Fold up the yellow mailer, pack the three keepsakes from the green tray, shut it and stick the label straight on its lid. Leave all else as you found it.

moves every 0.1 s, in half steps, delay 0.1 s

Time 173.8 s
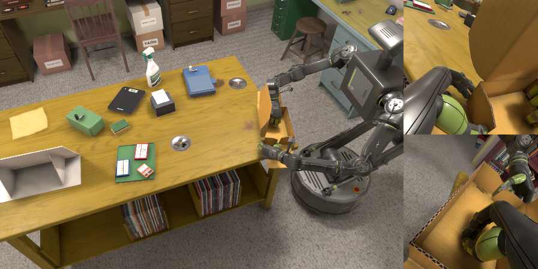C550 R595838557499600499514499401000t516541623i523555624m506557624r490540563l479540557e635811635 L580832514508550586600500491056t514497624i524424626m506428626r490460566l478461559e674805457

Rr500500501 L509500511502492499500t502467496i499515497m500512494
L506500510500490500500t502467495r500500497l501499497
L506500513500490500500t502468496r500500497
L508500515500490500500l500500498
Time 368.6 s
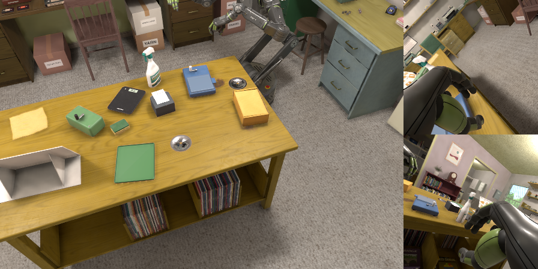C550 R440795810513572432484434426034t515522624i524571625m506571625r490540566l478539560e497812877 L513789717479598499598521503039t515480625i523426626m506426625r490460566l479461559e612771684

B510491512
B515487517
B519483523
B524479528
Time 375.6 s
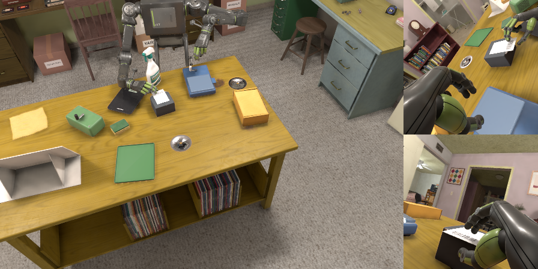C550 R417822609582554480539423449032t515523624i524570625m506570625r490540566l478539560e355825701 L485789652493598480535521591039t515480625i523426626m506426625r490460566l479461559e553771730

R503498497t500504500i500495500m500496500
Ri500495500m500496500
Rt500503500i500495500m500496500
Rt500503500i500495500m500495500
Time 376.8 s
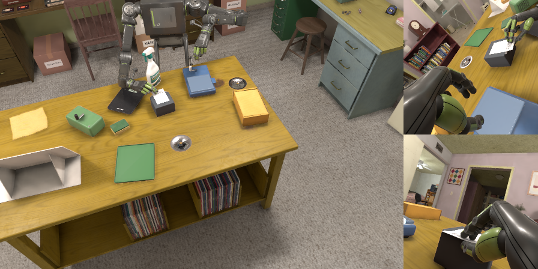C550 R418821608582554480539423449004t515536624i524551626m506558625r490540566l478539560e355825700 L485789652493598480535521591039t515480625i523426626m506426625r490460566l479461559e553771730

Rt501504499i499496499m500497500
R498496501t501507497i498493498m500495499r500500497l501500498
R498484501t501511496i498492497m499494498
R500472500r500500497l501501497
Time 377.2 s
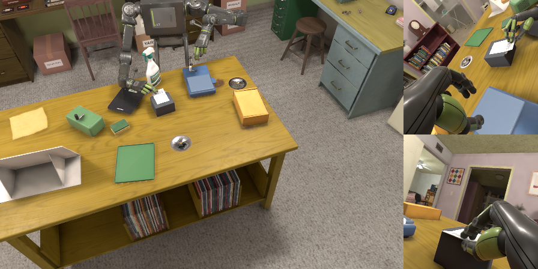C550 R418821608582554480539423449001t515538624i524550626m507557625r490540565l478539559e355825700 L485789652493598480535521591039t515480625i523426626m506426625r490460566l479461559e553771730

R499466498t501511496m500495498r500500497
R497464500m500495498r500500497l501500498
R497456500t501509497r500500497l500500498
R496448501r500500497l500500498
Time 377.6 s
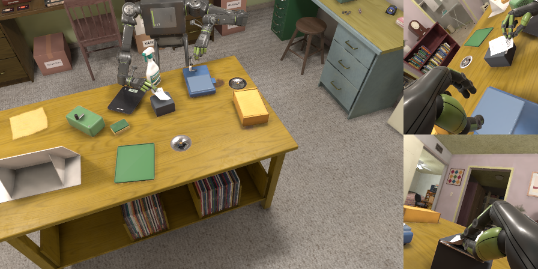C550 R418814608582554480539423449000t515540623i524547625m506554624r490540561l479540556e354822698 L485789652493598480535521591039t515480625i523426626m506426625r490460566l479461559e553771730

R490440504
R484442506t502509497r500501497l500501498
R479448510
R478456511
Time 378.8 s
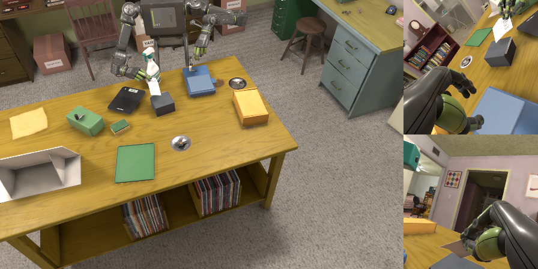C550 R411797610583553480535424445000t514540623i524547625m506554624r490542556l478542551e346819697 L486789652493598480535521591039t515480625i523426626m506426625r490460566l479461559e553771730

R421476519521522482500
R424476519521522482500
R426476519523522480500
R425476520523522480500
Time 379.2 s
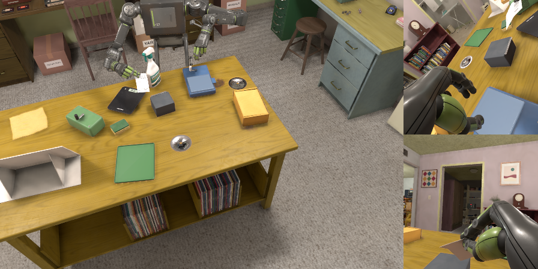C550 R392791613585544473512432427000t514540623i524547625m506554624r490542556l478542551e332821709 L485789652493598480535521591039t515480625i523426626m506426625r490460566l479461559e553771730

R425478520523522480500
R425478520523522480500
R428478521521520482500
R432480519520520483500
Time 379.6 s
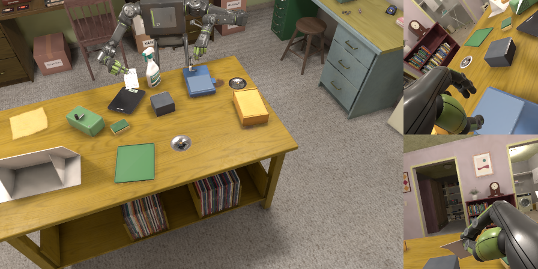C550 R378787616586538466492444417000t514540623i524547625m506554624r490542556l478542551e324820716 L485789652493598480535521591039t515480625i523426626m506426625r490460566l479461559e553771730

R442482519518518484500
R466488513512510489500i499497499m500496498r500501500
R488494505
hold
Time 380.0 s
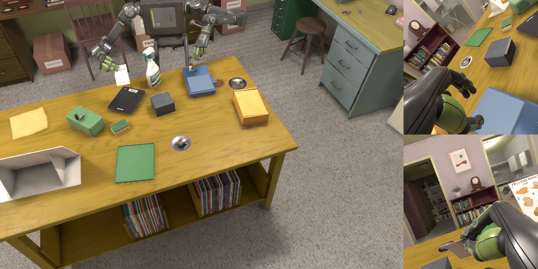C550 R366783619585534460477457413000t514540623i524547625m506554624r490543556l478542551e317818722 L485789652493598480535521591039t515480625i523426626m506426625r490460566l479461559e553771730

hold
hold
B497502497
B493505492
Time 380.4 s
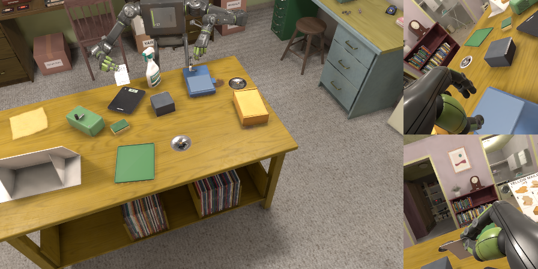C550 R366783619585534460477457413000t514541623i524548625m507554624r490543556l478542551e317818722 L485789652493598480535521591039t515480625i523426626m506426625r490460566l479461559e553771730

B488509485
B484513479
B479516474
B474520468
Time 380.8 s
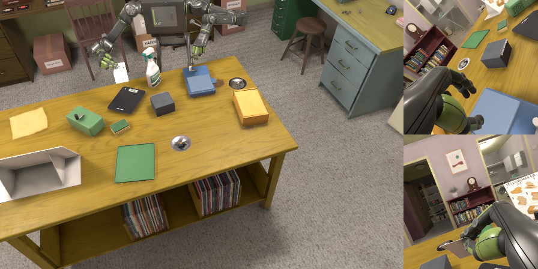C550 R363783626584534457473457414000t514541623i524548625m507554624r490543556l478542551e319818732 L484789654492598481539521590039t515480625i523426626m506426625r490460566l479461559e555771730

B470523463
Rt503508497m499495497 B467526458
B463530453
B459533448
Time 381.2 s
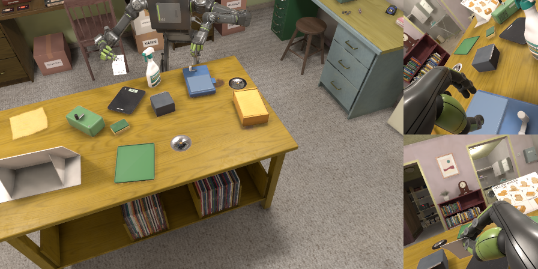C550 R357783647578534448464457417000t514541623i524548625m506554624r490543556l478542551e325818756 L481789662490598482549521585039t515480625i523426626m506426625r490460566l479461559e560771728

B456536444
B454537442
B452540438
B449542434
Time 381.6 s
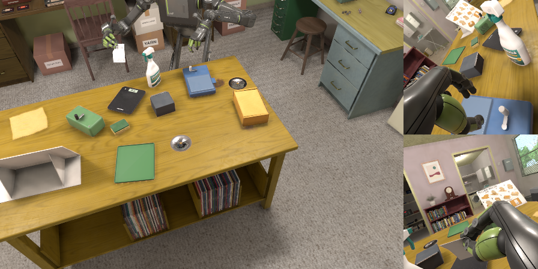C550 R354783684567534434449457426000t514541623i524548625m506554624r490543556l478542551e346818802 L478789674487598484564521574039t515480625i523426626m506426625r490460566l479461559e569771724

B448543433
B446545431
B445546429
B444547428
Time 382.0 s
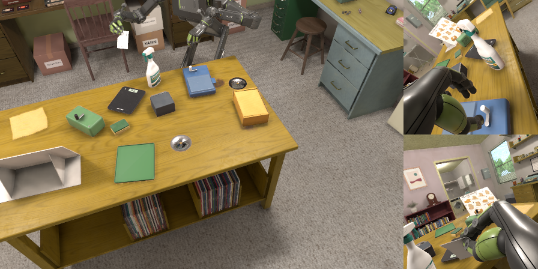C550 R357783719554534423436457436000t514541623i524548625m506554624r490543556l478542551e367818832 L477789687484598487576521561039t515480625i523426626m506426625r490460566l479461559e575771720

B444548427
B444547428
B445546429
B445546429
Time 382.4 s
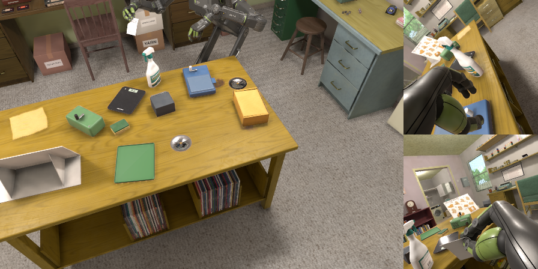C550 R371783764533534412422457454000t514541623i524548625m506554624r490543556l478542551e414818875 L480789704481598491589521540039t515480625i523426626m506426625r490460566l479461559e583771710

B447544432
B449542434
Ri498495498m500496498 B450541435
B452540438
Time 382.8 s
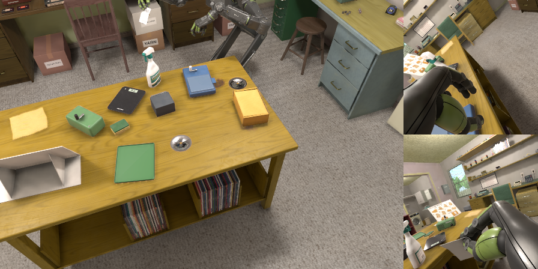C550 R391783798514534407415457471000t514541623i524548625m506554624r490543556l478542551e455818898 L485789717480598495595521521039t515480625i523426626m506426625r490460566l479461559e587771702

B455537443
B458534446
B461531450
B465528456
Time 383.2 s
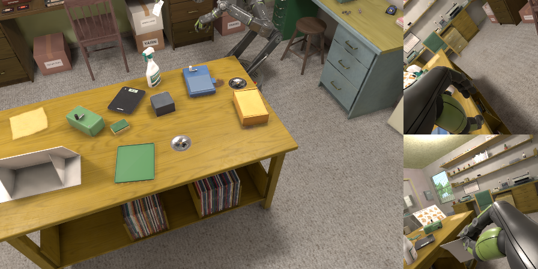C550 R413783823498534406411457486000t515541623i524548625m506554624r490543556l478542551e492818910 L492789727479598499598521504039t515480625i523426626m506426625r490460566l479461559e590771695

B469524461
B473521466
B477518471
B482514477
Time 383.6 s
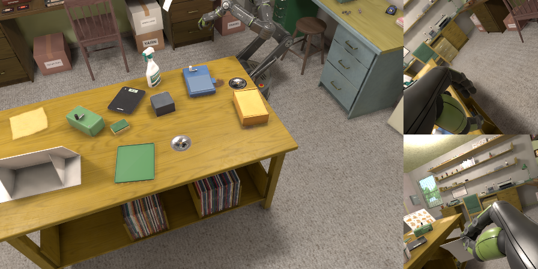C550 R429783836488534407410457496000t515541623i524548625m506554624r490543556l478542551e512818913 L496789732479598501598521494039t515480625i523426626m506426625r490460566l479461559e591771691

B486511483
B490507488
B495503494
B499502499
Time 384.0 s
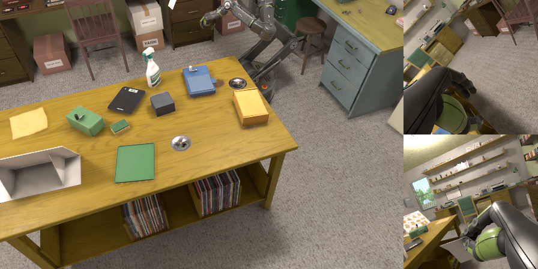C550 R438783842483534408410457501000t515541623i524548625m506554624r490543556l478542551e525818915 L499789734479598502597521488039t515480625i523426626m506426625r490460566l479461559e591771688

B499505500
B498509499
B496514497
B495520496
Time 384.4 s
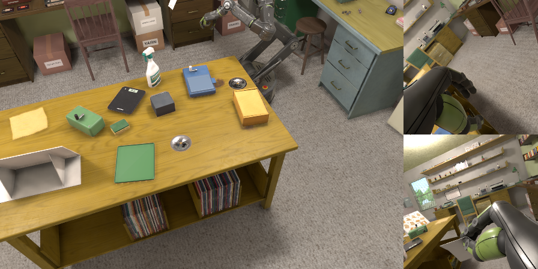C550 R438783842483534407410457501000t515541623i524548625m506554624r490543556l478542551e526818913 L499789734479598502597521488039t515480625i523426626m506426625r490460566l479461559e592771687

B494524496
B493528495
B492532494
B491536493
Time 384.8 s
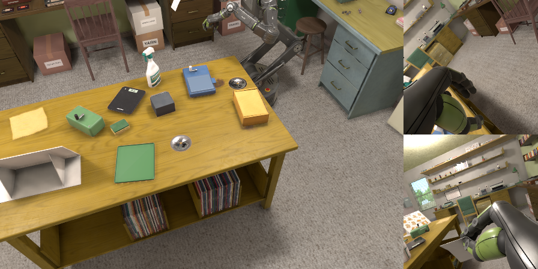C550 R445783833481534408410457503000t515541623i524548625m506554624r490543556l478542551e536818902 L505789724479598502597521487039t515480625i523426626m506426625r490460566l479461559e597771674

B490539493
B488543492
B487547492
B487551491
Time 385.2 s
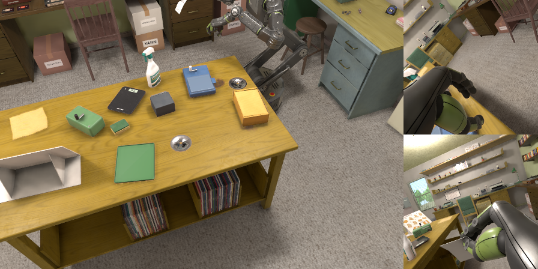C550 R455783821479534408410457505000t515541623i524548625m506554624r490543556l478542551e548818887 L512789711480598503597521484039t515480625i523426626m506426625r490460566l479461559e604771658

B487554490
B486557489
B485558490
B484562489
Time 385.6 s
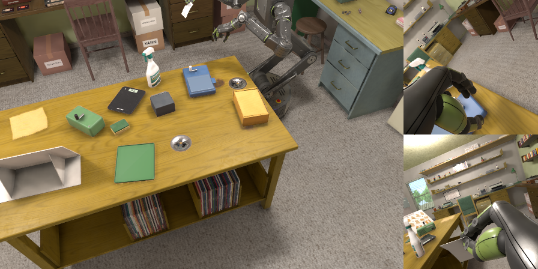C550 R468783804476534409410457507000t515541623i524548625m506554624r490543556l478542551e563818867 L522789692480598504596521481039t515480625i523426626m506426625r490460566l479461559e612771636

B483565488
B483567488
B483569488
B483570487
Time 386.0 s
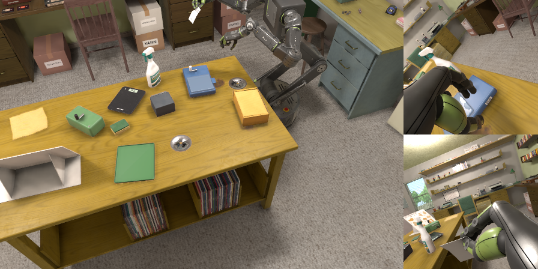C550 R484783783473534410410457511000t515541623i524548625m506554624r490543556l478542551e581818842 L533789669480598504595521478039t515480625i523426626m506426625r490460566l479461559e621771610

B482571487
B482571487
B482571487
B482573487
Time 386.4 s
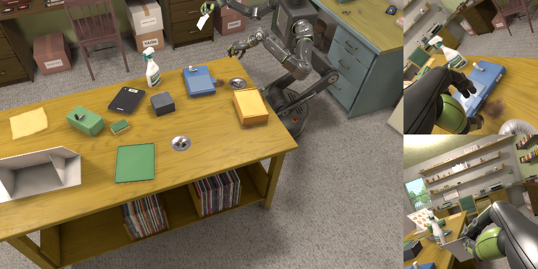C550 R497783763470534411411457514000t515541623i524548625m506554624r490543556l478542551e594818822 L543789647480598505594521475039t515480625i523426626m506426625r490460566l479461559e627771589

Rt503507498i498494497 B482572487
B482572487
B482571487
B482570488
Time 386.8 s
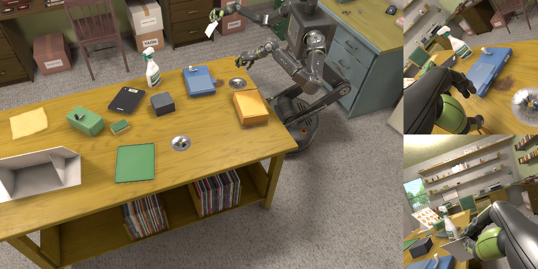C550 R514783736466534412412457518000t515541623i524548625m506554624r490543556l478542551e615818787 L554789618480598506593521471039t515480625i523426626m506426625r490460566l479461559e637771552

B482568488
B483568488
B484566488
B484564488
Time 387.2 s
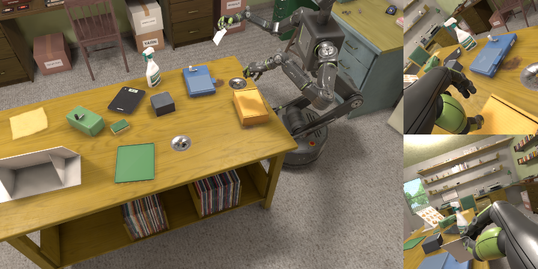C550 R527783712463534414412457521000t515541623i524548625m506554624r490543556l478542551e630818760 L563789594480598507592521467039t515480625i523426626m506426625r490460566l479461559e643771525

B484562489
B485558489
B486555490
B487553490
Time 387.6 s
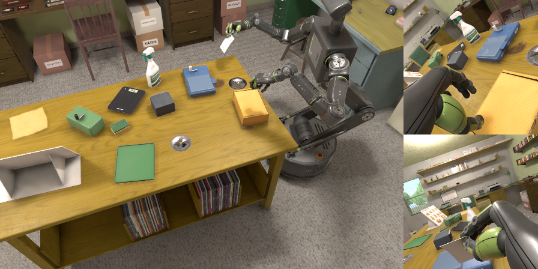C550 R537783693460534415413457523000t515541623i524548625m506554624r490543556l478542551e640818742 L569789573480598507591521464039t515480625i523426626m506426625r490460566l479461559e646771506

B487550491
B488546492
B489542493
B490538493
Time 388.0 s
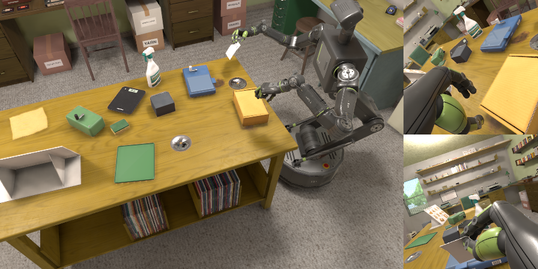C550 R545783675458534416414457526000t515541623i524548625m506554624r490543556l478542551e649818721 L574789555481598508590521462039t515480625i523426626m506426625r490460566l479461559e650771485

B491534493
B492530494
B493526496
B494523496
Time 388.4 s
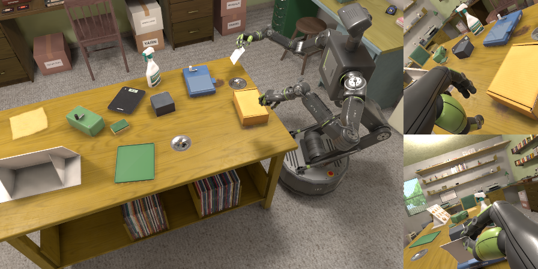C550 R551783662456534417414457528000t515541623i524548625m506554624r490543556l478542551e657818704 L578789541481598508589521460039t515480625i523426626m506426625r490460566l479461559e652771468

B496518497
B497513498
B498508499
hold
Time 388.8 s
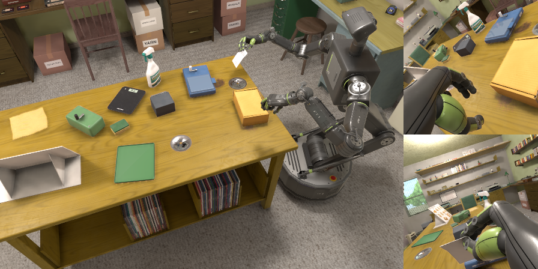C550 R553783656455534417414457528000t515541623i524548625m506554624r490543556l478542551e659818698 L579789535481598509589521459039t515480625i523426626m506426625r490460566l479461559e652771463

hold
hold
hold
hold
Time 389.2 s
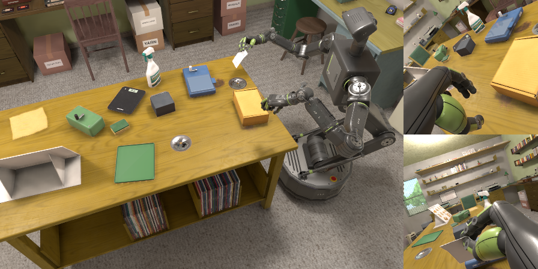C550 R554783656455534417414457529000t515541623i524548625m506554624r490543556l478542551e659818698 L579789535481598508589521459039t515480625i523426626m506426625r490460566l479461559e652771462

R508500461 L489502512500512497500
R515504423500500503500 L477508525500522494500
R516508406 L471510531502526493500
R516508409500500503500 L472510529502526493500
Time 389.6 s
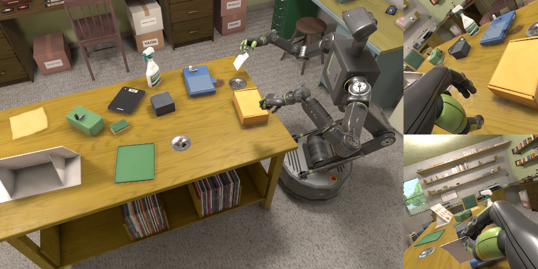C550 R555784648455534417415456529000t515541623i524548625m506554624r490543556l478542551e659820695 L577790537484598510586519452039t515480625i523426626m506426625r490460566l479461559e649772464

R517508410 L474510531500528494500
R517510410500500503500 L475508532500528494500
R516510412 L474508531499526493500
R515512410 L474508531499526493500
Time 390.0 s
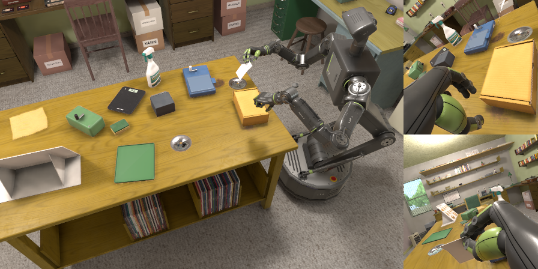C550 R559786628454533417416455529000t515541623i524548625m506554624r490543556l478542551e657828682 L570792544492599513575515435039t515480625i523426626m506426625r490460566l479461559e640775469

R515514410500500503500 L472510532500526494500
R516518412 L472510532500526494500
R514520416500500503500e508524427 L474510531500524494500
R513522414e505514451 L474508531499526493500
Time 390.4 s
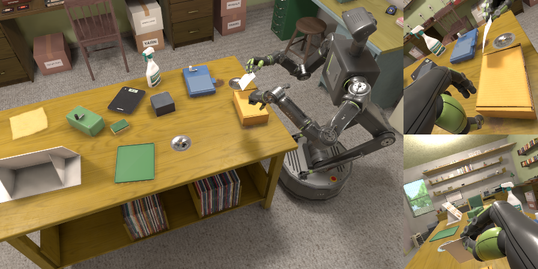C550 R562790606454532417416453529000t515541623i524548625m506554624r490543556l478542551e658837661 L563795551501599514559511420039t515480625i523426626m506426625r490460566l479461559e627777480

R510524423500500503500e503506473 L475508529500524494500
R507526432e504504480 L480506528500522494500
R506518461e502502487 L489504518500512497500
hold
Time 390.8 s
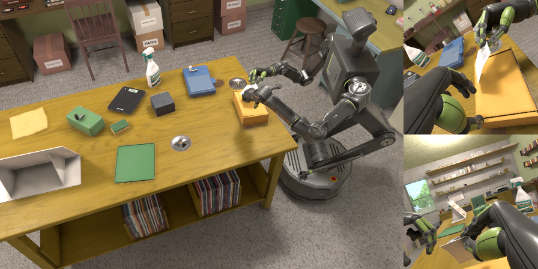C550 R564796590453531417417452529000t515541623i524548625m506554624r490543556l478542551e658838655 L558797557509599514545509411039t515480625i523426626m506426625r490460566l479461559e620777489

hold
hold
hold
hold
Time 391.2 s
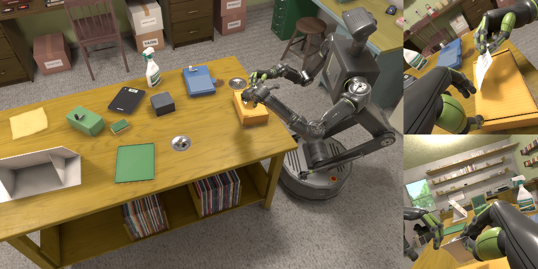C550 R564796589453531417417452529000t515541623i524548625m506554624r490543556l478542551e658838656 L558797557508599514544509411039t515480625i523426626m506426625r490460566l479461559e620777489

R500498503
R501498504 L500498500
hold
hold
R501498502
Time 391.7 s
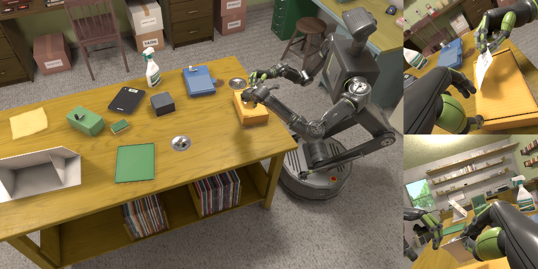C550 R564796590453531417417452529000t515541623i524548625m506554624r490543556l478542551e658838656 L558798557508599514545509411039t515480625i523426626m506426625r490460566l479461559e620778489

hold
R498502501498502501500
R493512501498504501500e506504495
R492520499498506501500e508504493
R494522500498508501500i497493497m500495497e513506491
R497524500498508501500
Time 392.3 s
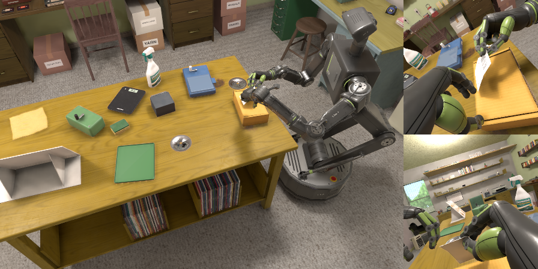C550 R562799590450530419419452533000t515541623i524548625m506554624r490543556l478542551e660839654 L558798557508599514545509411039t515480625i523426626m506426625r490460566l479461559e620778489

R500524500498508501500
R508524501498506501500
R518524503500502503500
R524526506498500504500
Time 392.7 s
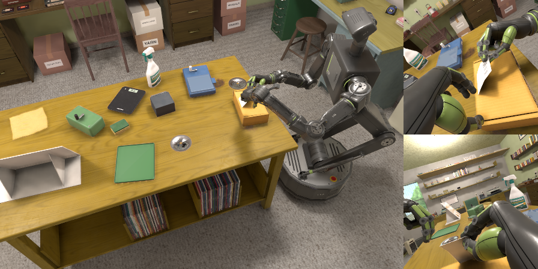C550 R563805590446528421421451537000t515541623i523549625m507553624r490543556l478542551e667841651 L558798557508599514545509411039t515480625i523426626m506426625r490460566l479461559e620778489

R525528507498500507500
R522530507
R520530504498500504500
R514524504498500504500
